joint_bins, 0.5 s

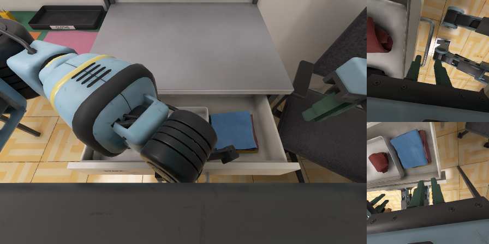R joints 139 74 -89 133 107 -89 61, 383 -279 232, 0 17 -99, 0 -99 -17, 16. L joints 122 10 -94 132 87 -88 33, 266 4 124, -6 0 -100, -100 0 6, 30. Torso joints 267. Base. Head 0 62. Camera 220 0 507, 47 0 -88, 0 -100 0

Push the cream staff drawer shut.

128 128 128 128 128 128 128 36 126 123 120 132 114 128 138 62 128 128 128 128 128 128
